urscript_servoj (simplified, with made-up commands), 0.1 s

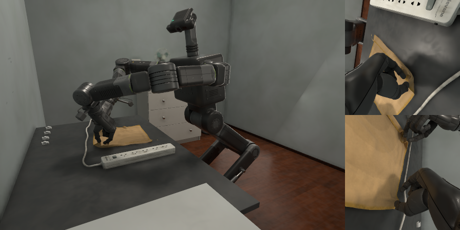R joints 105 40 -115 111 -140 40 -156, 554 -104 782, 45 -22 -87, 43 90 0, 12, tips 15 28 125, 15 66 126, 7 43 74, -10 41 66, -22 39 59. L joints 101 19 -105 61 -60 88 11, 566 92 780, 21 -43 -88, 89 -28 35, 0, tips 16 -37 123, 16 -60 124, 7 -44 72, -10 -40 64, -21 -39 57. Torso joints 182. Camera 676 952 1118, -45 -85 -26, -89 46 0
right: servoj([1.8309, 0.7006, -2.0011, 1.9384, -2.4418, 0.6960, -2.7157])
right: rq_move(223)
right: set_thumb([0.015, 0.028, 0.125])
right: set_index([0.015, 0.066, 0.126])
right: set_middle([0.007, 0.043, 0.074])
right: set_ring([-0.010, 0.041, 0.066])
right: set_little([-0.022, 0.039, 0.059])
left: servoj([1.7570, 0.3350, -1.8313, 1.0649, -1.0464, 1.5420, 0.1835])
left: rq_move(255)
left: set_thumb([0.016, -0.037, 0.123])
left: set_index([0.016, -0.060, 0.124])
left: set_middle([0.007, -0.044, 0.072])
left: set_ring([-0.010, -0.040, 0.064])
left: set_little([-0.021, -0.039, 0.057])
set_torso([0.182])

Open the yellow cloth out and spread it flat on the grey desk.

right: servoj([1.8633, 0.7043, -1.9878, 1.9706, -2.4127, 0.7344, -2.7029])
right: rq_move(222)
right: set_middle([0.006, 0.044, 0.074])
right: set_little([-0.021, 0.039, 0.060])
left: servoj([1.8007, 0.2905, -1.8617, 1.0587, -1.0608, 1.5931, 0.2261])
left: rq_move(247)
left: set_thumb([0.015, -0.032, 0.124])
left: set_index([0.015, -0.063, 0.125])
left: set_middle([0.006, -0.044, 0.071])
left: set_ring([-0.010, -0.040, 0.063])
left: set_little([-0.021, -0.040, 0.057])
